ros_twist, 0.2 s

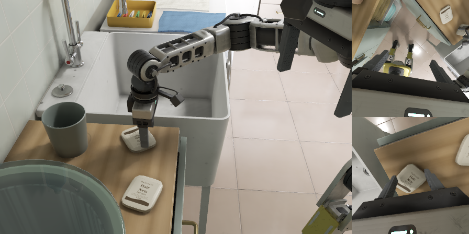R 453 -440 39, 0 0 -100, 51 86 0, 72. L 335 -64 398, 0 0 -100, 0 -100 0, 110. Camera 680 230 668, -33 -70 -63, -91 41 1

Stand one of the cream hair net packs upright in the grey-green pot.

right_twist: {linear: {x: 0.061, y: -0.081, z: -0.009}, angular: {x: 0.00, y: 0.00, z: 0.00}}
right_gripper: {position: 0.072}
left_twist: {linear: {x: 0.000, y: 0.000, z: 0.000}, angular: {x: 0.00, y: 0.00, z: 0.00}}
left_gripper: {position: 0.110}
